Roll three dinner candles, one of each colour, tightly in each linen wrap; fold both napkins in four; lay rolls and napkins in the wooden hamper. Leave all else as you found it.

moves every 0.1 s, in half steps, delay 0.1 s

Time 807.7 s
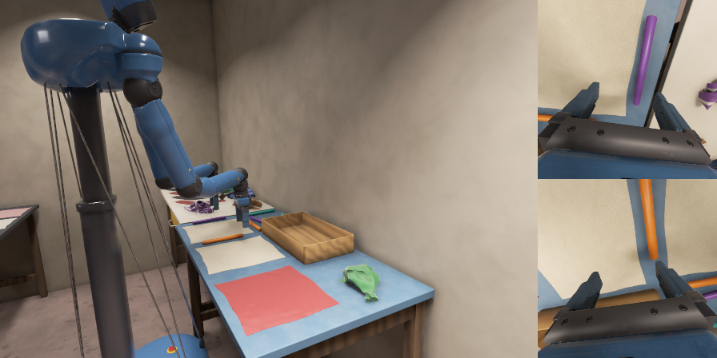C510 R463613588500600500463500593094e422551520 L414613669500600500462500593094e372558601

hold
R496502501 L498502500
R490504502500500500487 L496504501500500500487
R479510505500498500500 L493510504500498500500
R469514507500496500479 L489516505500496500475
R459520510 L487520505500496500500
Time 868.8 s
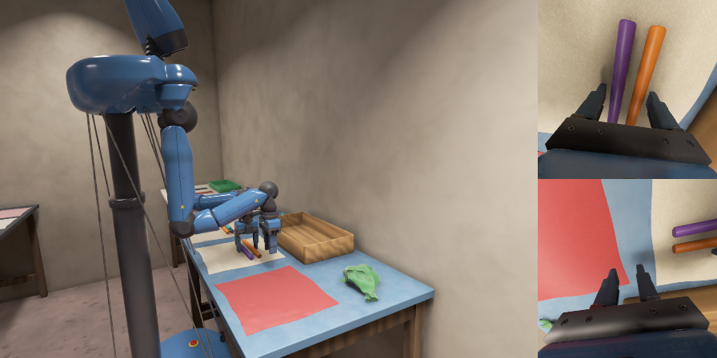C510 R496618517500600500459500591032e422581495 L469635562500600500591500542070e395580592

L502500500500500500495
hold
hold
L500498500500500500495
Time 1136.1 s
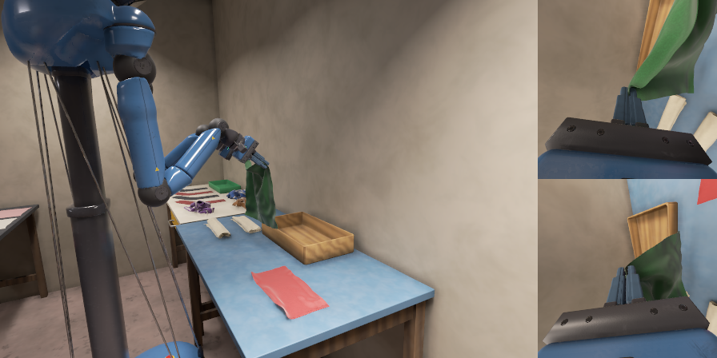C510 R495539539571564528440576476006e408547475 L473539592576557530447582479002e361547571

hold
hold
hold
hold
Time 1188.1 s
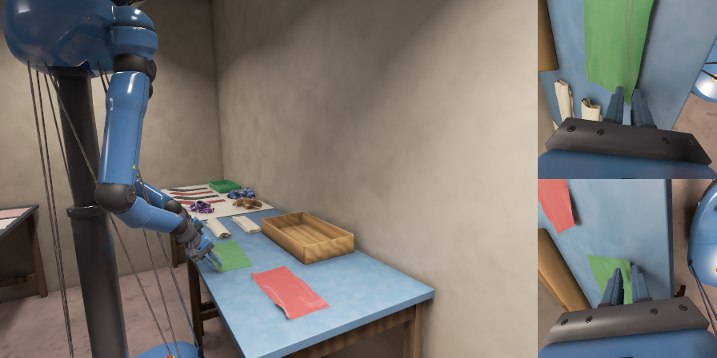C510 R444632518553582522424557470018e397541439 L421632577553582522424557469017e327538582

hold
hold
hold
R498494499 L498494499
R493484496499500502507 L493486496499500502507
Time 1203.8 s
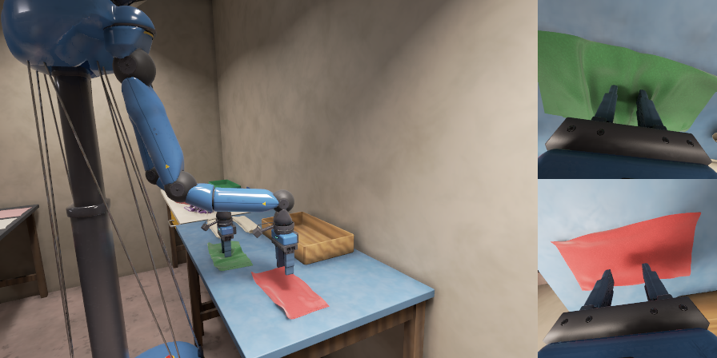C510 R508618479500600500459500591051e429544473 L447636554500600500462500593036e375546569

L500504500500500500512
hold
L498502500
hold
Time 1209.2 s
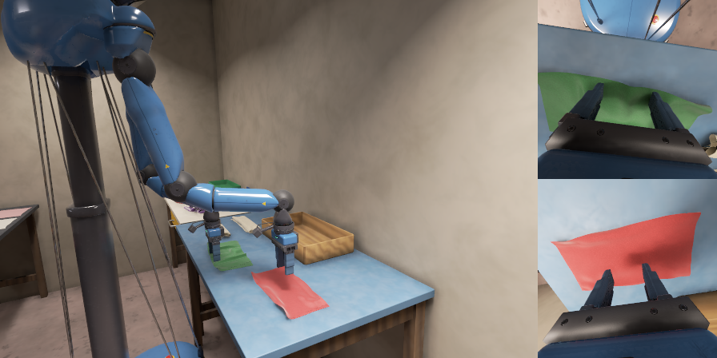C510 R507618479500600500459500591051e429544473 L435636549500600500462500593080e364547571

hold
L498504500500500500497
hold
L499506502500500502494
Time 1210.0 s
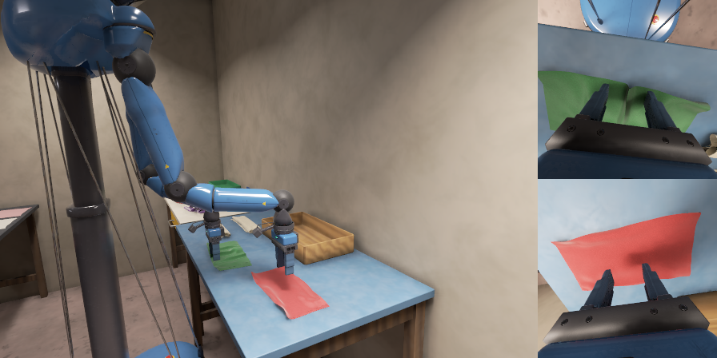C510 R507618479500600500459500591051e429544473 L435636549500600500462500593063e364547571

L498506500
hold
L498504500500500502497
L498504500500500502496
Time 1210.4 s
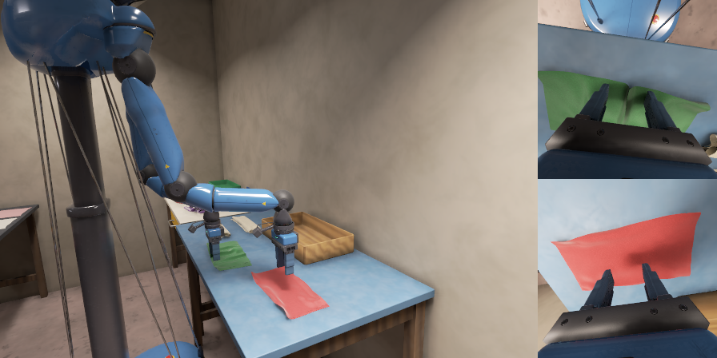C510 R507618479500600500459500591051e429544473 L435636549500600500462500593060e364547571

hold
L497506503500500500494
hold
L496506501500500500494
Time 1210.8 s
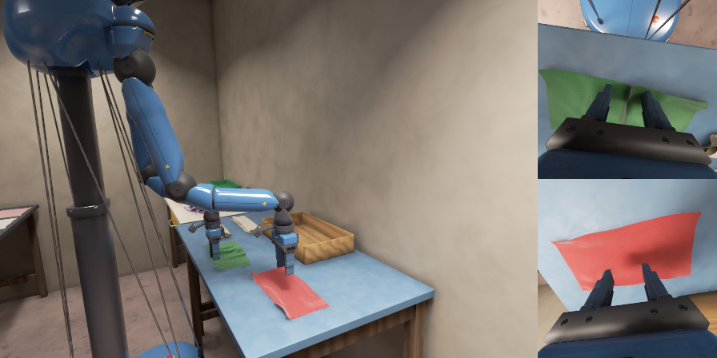C510 R508619479500600500459500591051e429544473 L435636549500600500463500593053e364547571

hold
L498504500500500502497
hold
L498506500500500500494
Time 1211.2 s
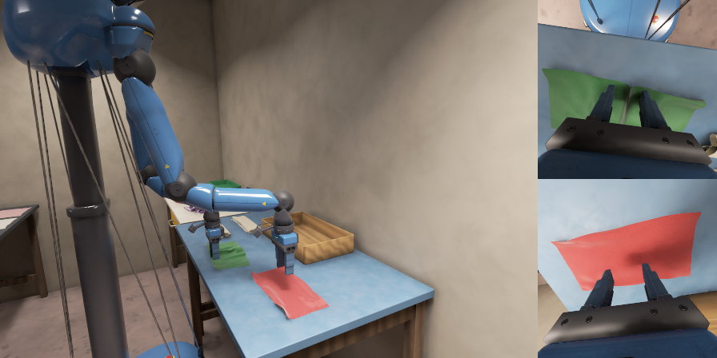C510 R508619479500600500459500591051e429544473 L435636549500600500463500593044e364547571

hold
L496504501500500500496
hold
L498506500500500502494
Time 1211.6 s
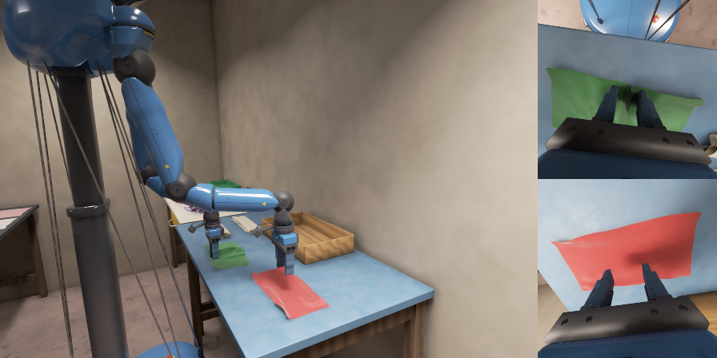C510 R508618479500600500459500591051e429544473 L435636549501600500463500593035e364547571

hold
L498504500500500500497
hold
L499506502500500502494
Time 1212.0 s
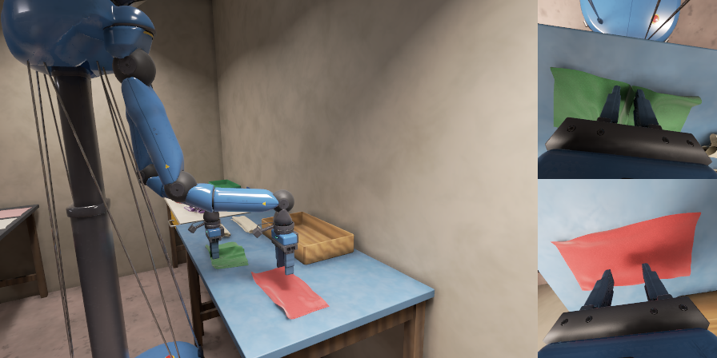C510 R508618479500600500459500591051e429544473 L435636549500600500463500593026e364547571

hold
L496504501500500500497
hold
L499506502500498502494
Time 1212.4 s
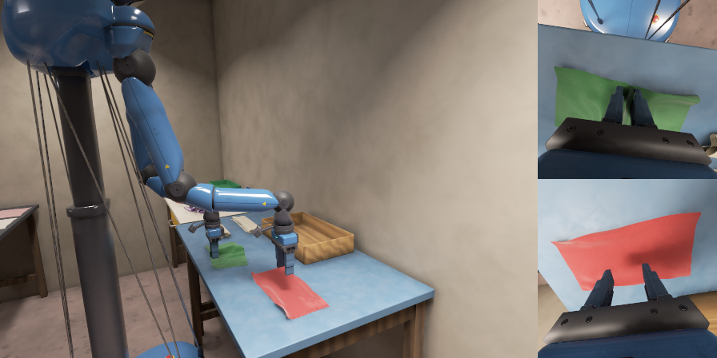C510 R508618479500600500459500591051e429544473 L435636549500600500463500593018e364547571

hold
L496506501500500500497
L496504501
L497504503500500502497
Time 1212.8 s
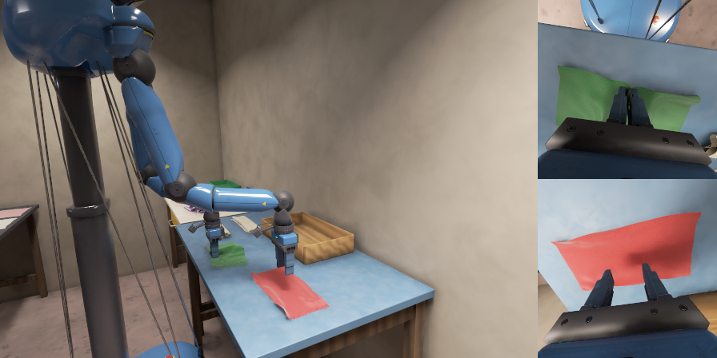C510 R508618479500600500459500591051e429544473 L435636549500600500462500593011e365547571

hold
L498506500500500500497
hold
L496504501
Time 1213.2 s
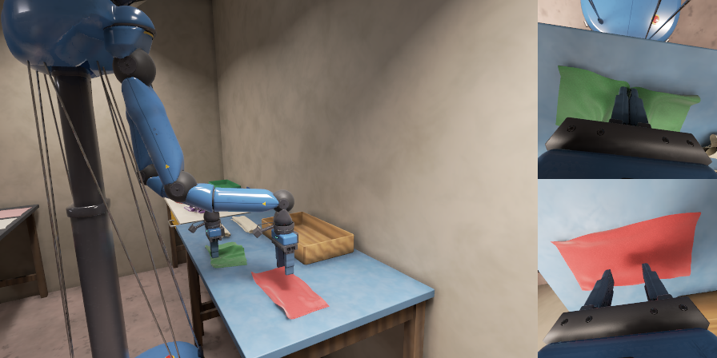C510 R508618479500600500459500591051e429544473 L435636549500600500462500593006e365547571

hold
hold
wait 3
L498500500
L498502500500500502508
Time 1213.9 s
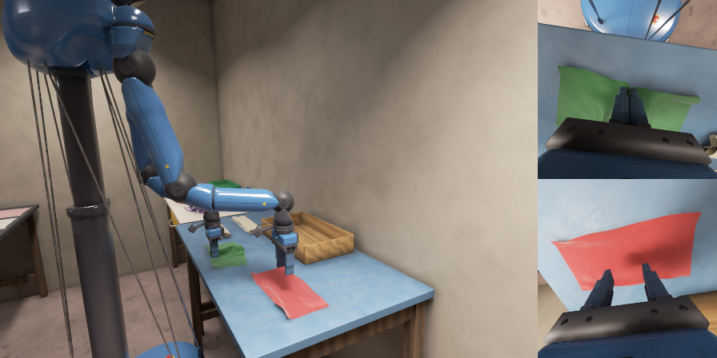C510 R508618479500600500459500591051e429544473 L435636549500600500462500593006e364547571

L498500500
L496496501500500500517
L498494500
L498492500500500500505
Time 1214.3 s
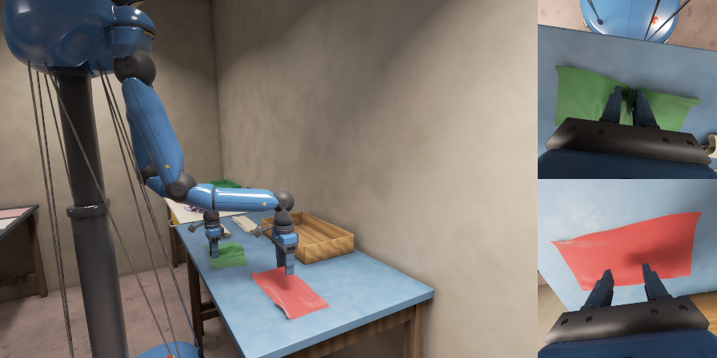C510 R508619479500600500459500591051e429544473 L435635549500600500462500593023e364547571

L500494500
L500496500
hold
hold
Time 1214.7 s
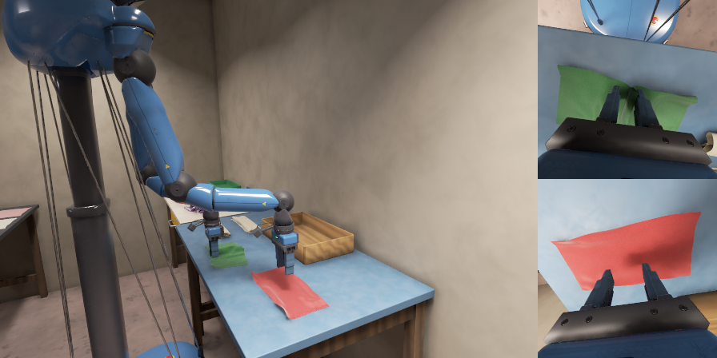C510 R508618479500600500459500591051e429544473 L435634549500600500462500593028e363547572

hold
L502500501
L507500504
L514498505
L520498506
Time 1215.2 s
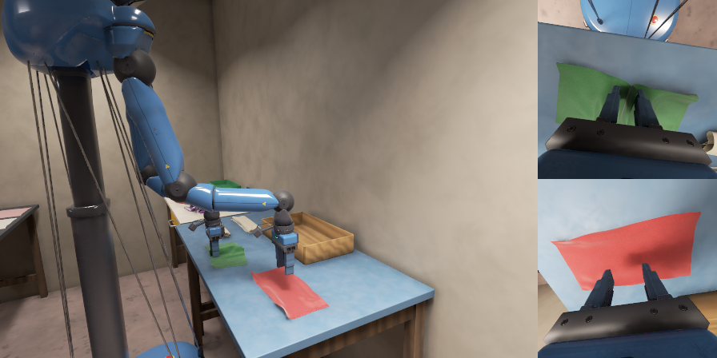C510 R508618479500600500459500591051e429544473 L436634550500600500462500593028e364547571

L525498509500502500500
L525498511
L527498512
L527498512
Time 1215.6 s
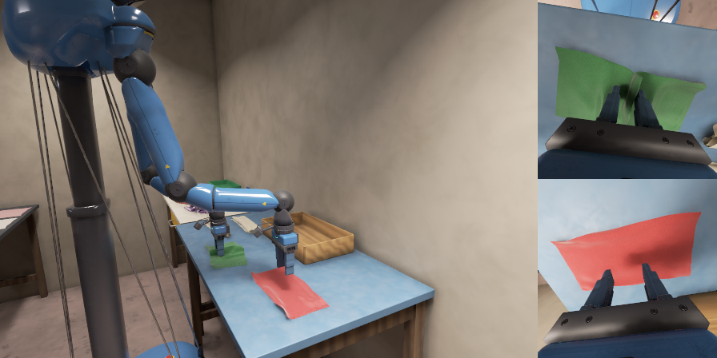C510 R508619479500600500459500591051e429544473 L441634552500600500463500593028e368547570

L525498509
L520498508
L516498507
L509498504
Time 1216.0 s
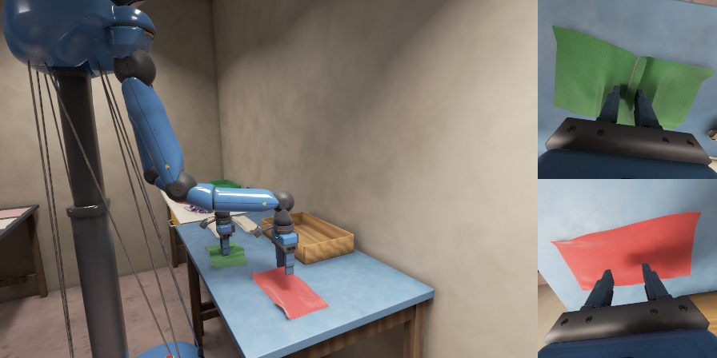C510 R508619479500600500459500591051e429544473 L446633554500600500463500593028e373547570

hold
L500500500
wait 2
L500502500
L500506500
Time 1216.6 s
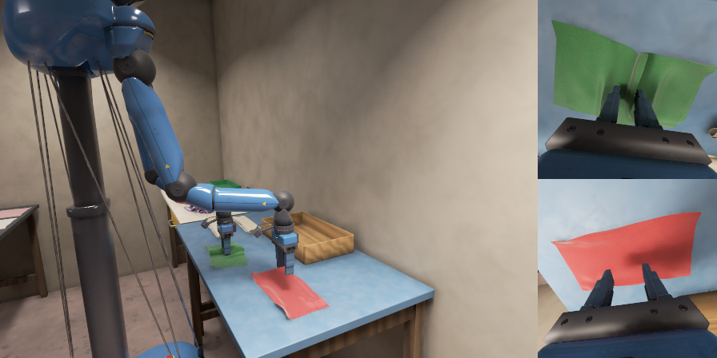C510 R508619479500600500459500591051e429544473 L447633554500600500463500593028e374546569

L500508498
L500508498
L500504500
hold
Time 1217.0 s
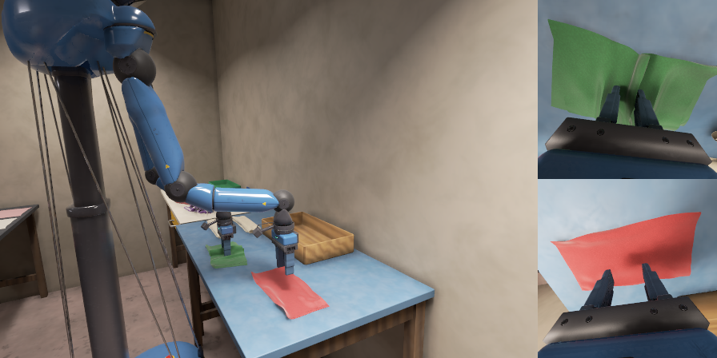C510 R508619479500600500459500591051e429544473 L447635554500600500463500593028e374546569

L500500500500498500500
hold
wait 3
L500502500
hold
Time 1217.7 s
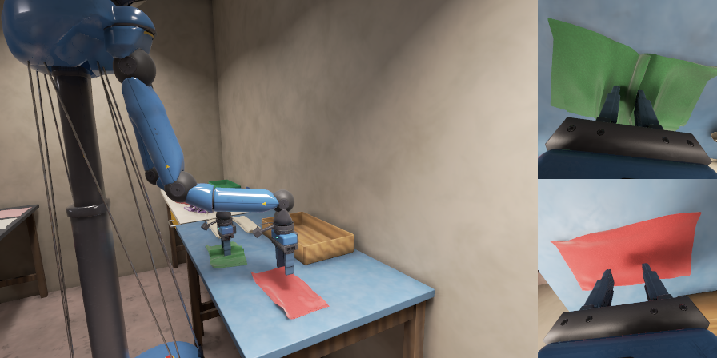C510 R508619479500600500459500591051e429544473 L447635554500600500462500593028e375546569

L500502500500500500494
hold
L498502500
hold
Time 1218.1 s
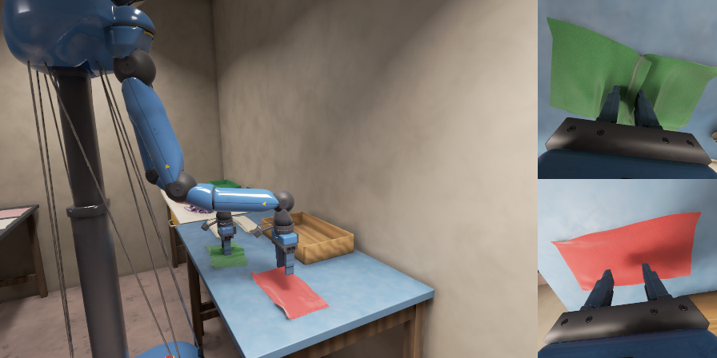C510 R508618479500600500459500591051e429544473 L447635554500600500462500593028e375546569

L498502500500500500497
hold
L500502500500500500494
hold
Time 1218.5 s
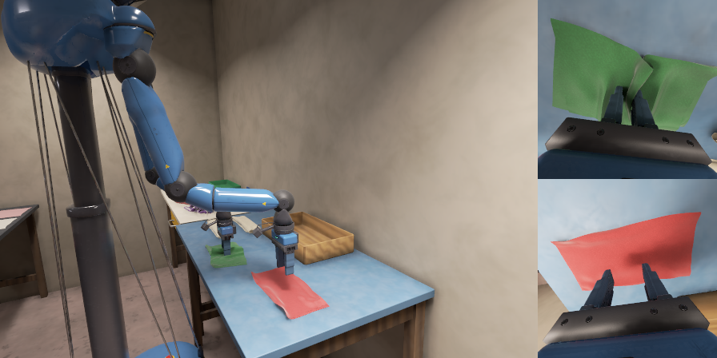C510 R508619479500600500459500591051e429544473 L447636554500600500462500593019e375546569

L498504500500500502495
hold
L498502500500500500497
hold
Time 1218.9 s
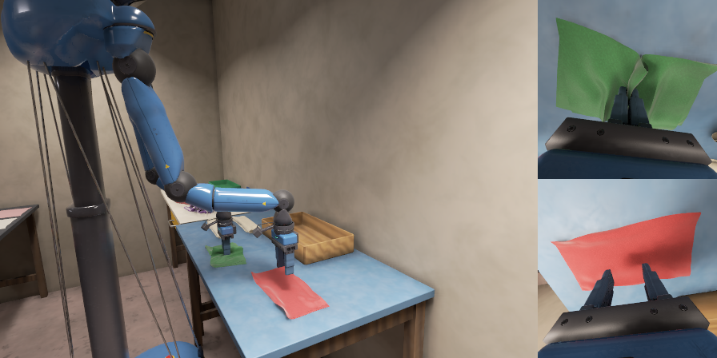C510 R508618479500600500459500591051e429544473 L447636554500600500462500593008e375546569

hold
hold
L500504500
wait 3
L500498500
L498494500
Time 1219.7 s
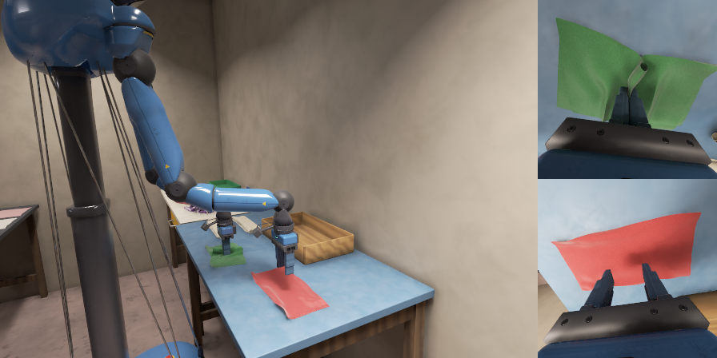C510 R508618479500600500459500591051e429544473 L447636554500600500462500593006e375546569

L498488500
L500480500
L500474500
L498472500
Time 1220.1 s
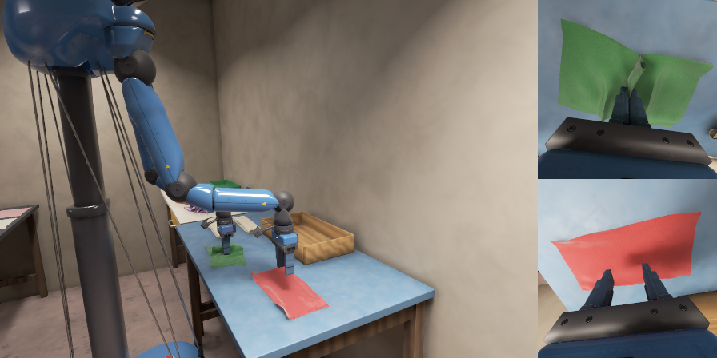C510 R508619479500600500459500591051e429544473 L447633554500600500462500593006e374546569

L498470500
L500470500
L500474500
L500478500
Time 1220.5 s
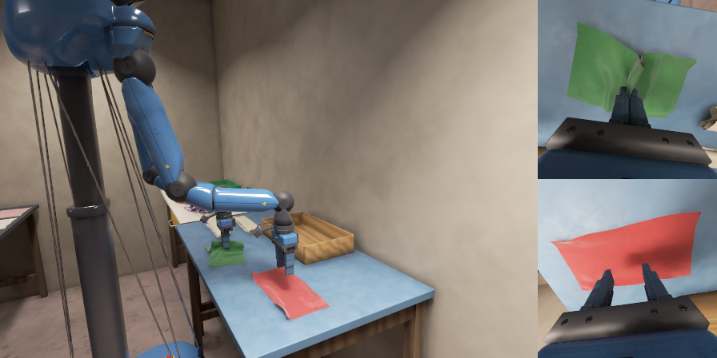C510 R508619479500600500459500591051e429544473 L447626554500600500462500593006e371547570

L500484500
L500490500
hold
hold
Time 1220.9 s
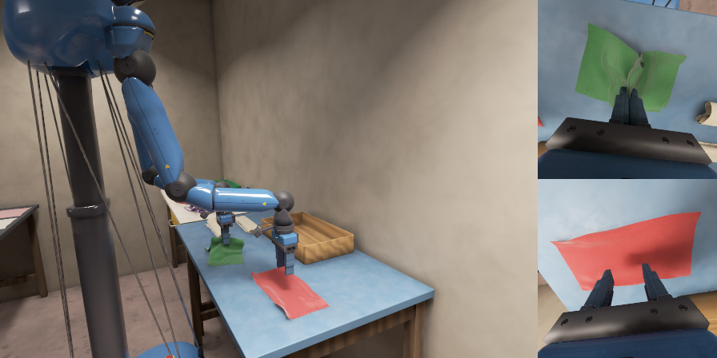C510 R508619479500600500459500591051e429544473 L447623554500600500462500593006e370547570

hold
hold
hold
hold
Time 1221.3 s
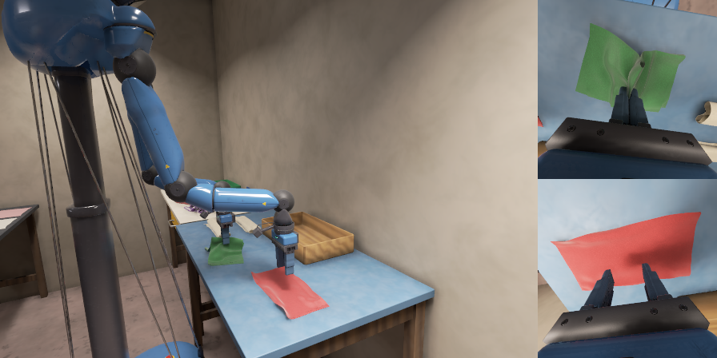C510 R508619479500600500459500591051e429544473 L447623554500600500462500593006e370547570

hold
hold
L500496502
L499490502
L497484505
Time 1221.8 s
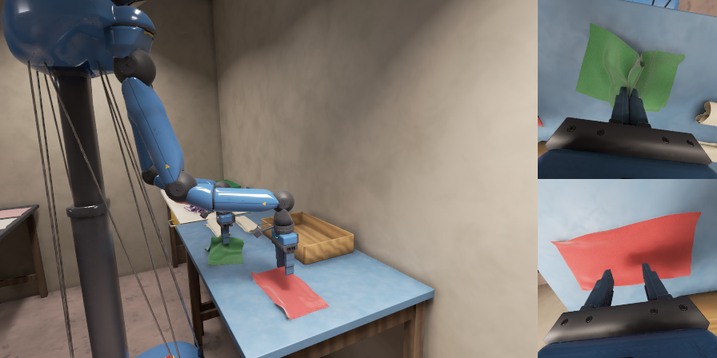C510 R508619479500600500459500591051e429544473 L447623554500600500462500593006e370547570

L497478507500502500500
L496472507
L496468509
L496468511
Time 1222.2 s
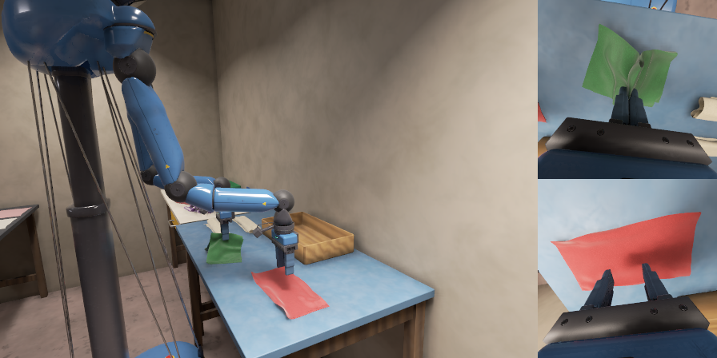C510 R508619479500600500459500591051e429544473 L446618555500600500463500593006e369547571

L496468511
L495470514
L493472516
L490476519
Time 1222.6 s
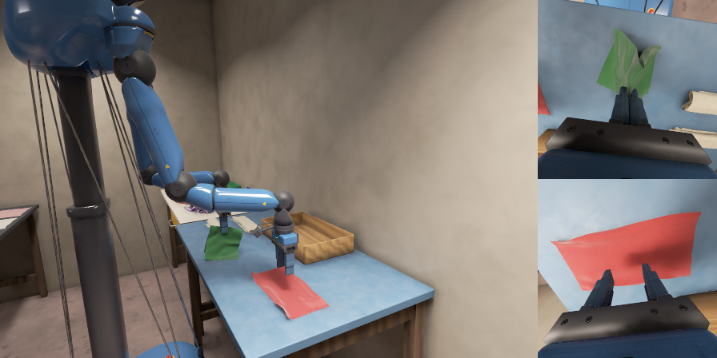C510 R508619479500600500459500591051e429544473 L445611558500600500463500593006e367547571

L491478523
L489480525
L489480525
L489480525
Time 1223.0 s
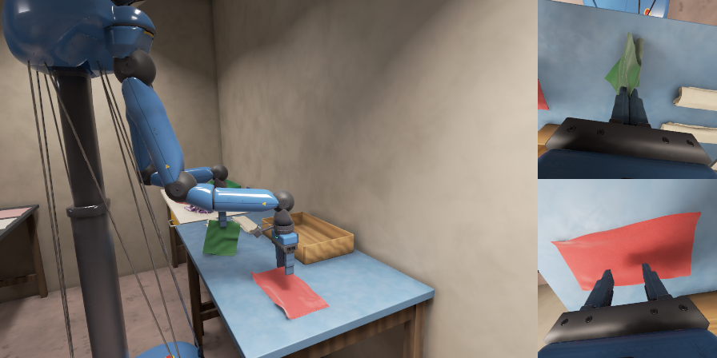C510 R508619479500600500459500591051e429544473 L443606563500600500463500593006e364547571

L490480527
L489482523
L492484518
L495488514
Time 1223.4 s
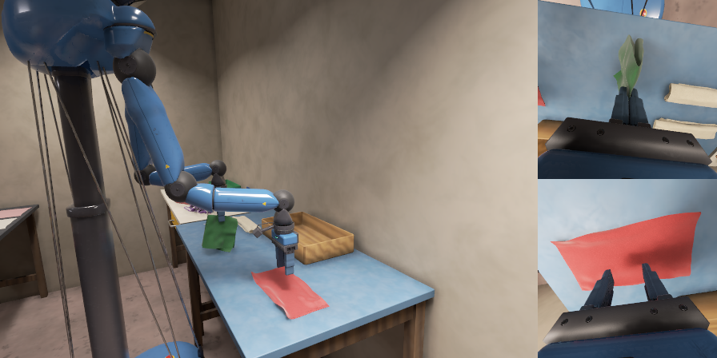C510 R508619479500600500459500591051e429544473 L441602568500600500463500593006e361547572

L496494509
hold
hold
hold
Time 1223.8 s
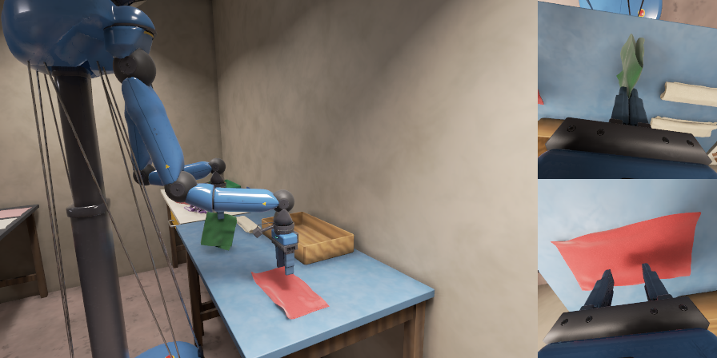C510 R508619479500600500459500591051e429544473 L440600571500600500463500593006e360547571

L500498500
hold
hold
hold
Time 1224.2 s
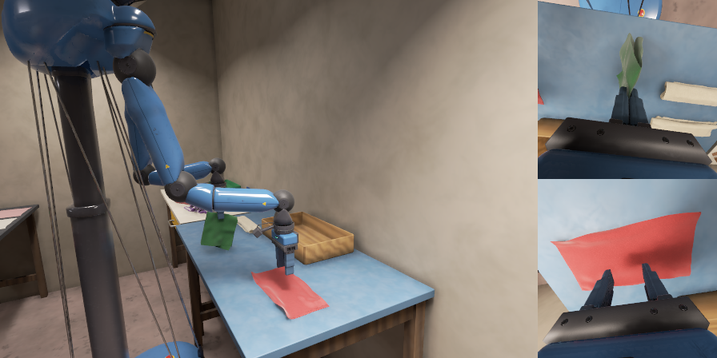C510 R508619479500600500459500591051e429544473 L440600571500600500463500593006e361547571

hold
hold
hold
hold
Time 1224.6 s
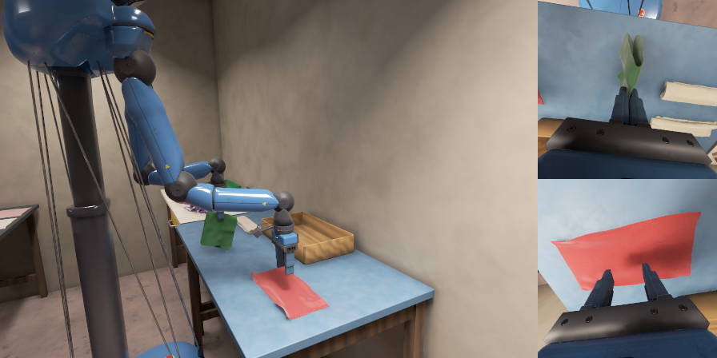C510 R508619479500600500459500591051e429544473 L440600571500600500463500593006e361547571

hold
hold
hold
hold
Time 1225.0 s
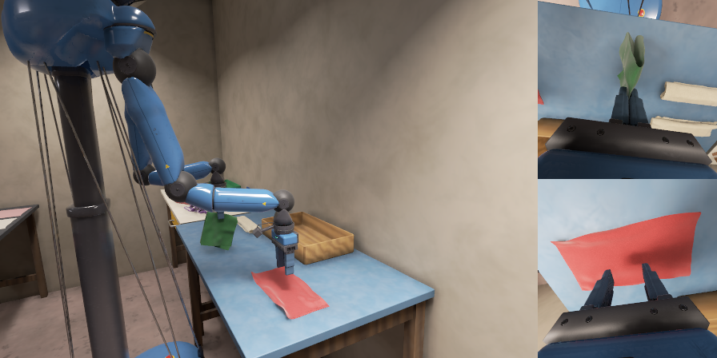C510 R508619479500600500459500591051e429544473 L440600571500600500463500593006e361547571

R498500499 L501504498502500501500
R496500499500500500509 L503508493
R491502498 L506514488504500501500
R488504494500500500518 L507520484507500503500
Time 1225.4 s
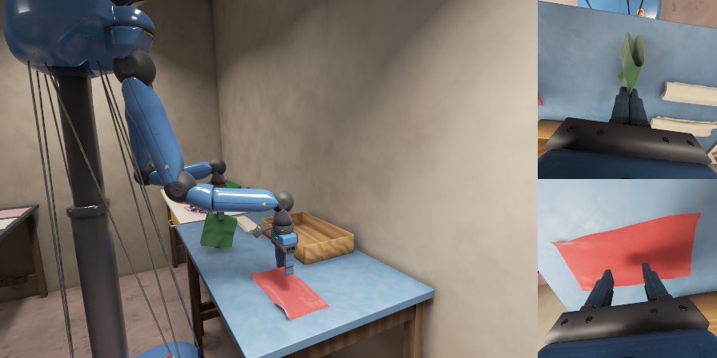C510 R507619479500600500459500591051e429544473 L441601570499600501463499593006e361547572

R486504493 L508524480509500504500
R484506493500498502518 L509528475509498504500
R484506493 L510528473509498502500
R486508493 L510528473509500502500
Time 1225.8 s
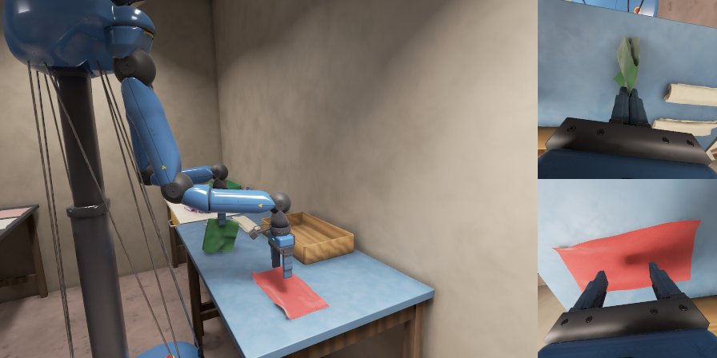C510 R504620478500600500458500591073e426544473 L442606565497600507463492592006e365547571

R486508493 L512526473507500503500
R486508493498500500505 L512526473507500503500
R486508493 L510526473507500503500
R486508493 L510526471507500504500
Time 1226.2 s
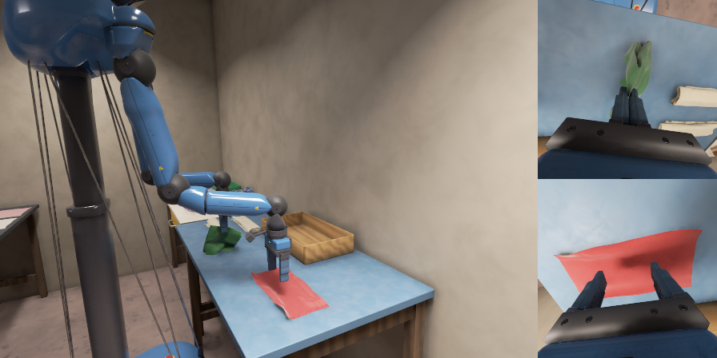C510 R501621476499600500458500591078e424545473 L445612559495599514463485592006e371547570

R486510493 L512526471507500504500
R486512495 L512526473509500502500
R489512496 L512524473509500502500
R491512496500500498503 L512524471507500503500
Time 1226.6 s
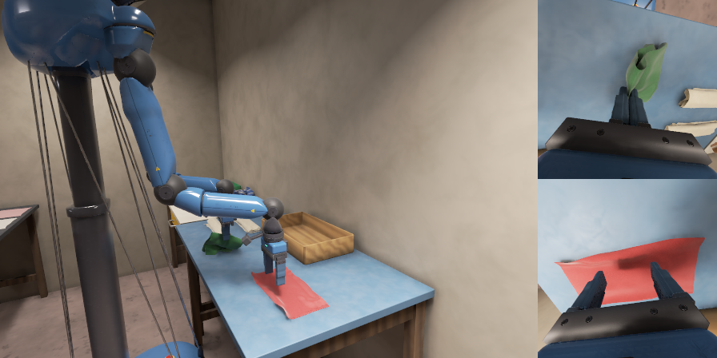C510 R498624475499600500458500591078e421545472 L447618553492598520463478590006e378546567

R493514496 L510524471507500503500
R493516497 L510524471507500503500
R493516497 L512524471507500503500
R493516496 L512526473507500504500
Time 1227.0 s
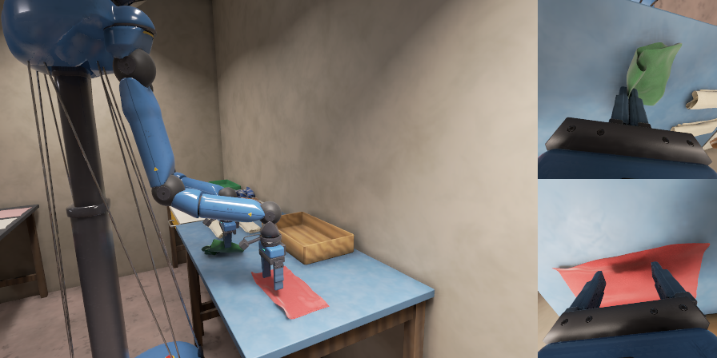C510 R497627474500600499458501591081e420546472 L450624547490596526464472589006e386544562

R495518497 L514526470507500504500
R496522499 L512524471509500502500
R496522499 L511522475507500503500
R498520499 L508518480505500503500
